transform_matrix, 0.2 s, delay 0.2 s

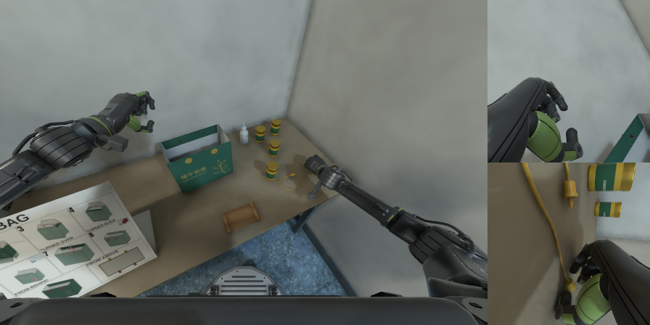R 591 -354 782, 46 -57 -69, 77 63 -1, 16, tips 17 25 106, 17 69 108, 6 44 74, -10 40 66, -22 39 60. L 522 269 1127, 66 -26 -71, -71 11 -70, 17, tips 17 -25 106, 17 -69 108, 6 -44 74, -10 -40 66, -21 -39 60. Base. Head 0 50. Camera 99 0 1412, 64 0 -77, 0 -100 0
right matrix: -0.437 0.774 0.459 0.591 0.528 0.634 -0.565 -0.354 -0.728 -0.005 -0.686 0.782; gripper: 0.016; thumb: 0.017 0.025 0.106; index: 0.017 0.069 0.108; middle: 0.006 0.044 0.074; ring: -0.010 0.040 0.066; little: -0.022 0.039 0.060
left matrix: -0.261 -0.707 0.658 0.522 -0.959 0.110 -0.262 0.269 0.113 -0.699 -0.706 1.127; gripper: 0.017; thumb: 0.017 -0.025 0.106; index: 0.017 -0.069 0.108; middle: 0.006 -0.044 0.074; ring: -0.010 -0.040 0.066; little: -0.021 -0.039 0.060
base: 0.000 0.000 0.000
head: -0.001 0.871

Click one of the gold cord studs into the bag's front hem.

right matrix: -0.435 0.784 0.442 0.590 0.535 0.620 -0.573 -0.355 -0.724 -0.013 -0.690 0.782; gripper: 0.009; thumb: 0.018 0.030 0.106; index: 0.018 0.064 0.108; little: -0.021 0.039 0.060
left matrix: -0.261 -0.706 0.658 0.522 -0.959 0.110 -0.263 0.269 0.114 -0.699 -0.706 1.127; thumb: 0.017 -0.024 0.106; index: 0.018 -0.069 0.108; middle: 0.006 -0.044 0.073
head: 0.000 0.871
